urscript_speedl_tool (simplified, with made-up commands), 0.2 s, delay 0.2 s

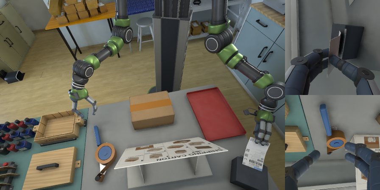R -361 635 386, 20 83 -53, 95 -3 31, 46, tips 0 -32 145, 12 31 146, -12 31 147. L 456 695 229, -38 35 -86, 14 94 32, 0, tips 0 2 141, 12 -8 146, -12 -7 147. Base. Camera 1611, -8 79 61, 99 11 0

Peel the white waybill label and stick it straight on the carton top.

right: speedl(in_tool([0.000, 0.000, 0.000, 0.00, 0.00, 0.00]), a=5)
right: rq_move(161)
right: set_thumb([0.000, 0.000, 0.000])
right: set_index([0.000, 0.000, 0.000])
right: set_middle([0.000, 0.000, 0.000])
left: speedl(in_tool([0.001, -0.092, -0.069, 0.00, 0.00, 0.00]), a=5)
left: rq_move(255)
left: set_thumb([0.000, 0.007, 0.007])
left: set_index([0.000, 0.006, -0.007])
left: set_middle([0.000, 0.004, -0.005])
set_base([0.000, 0.000, 0.00])
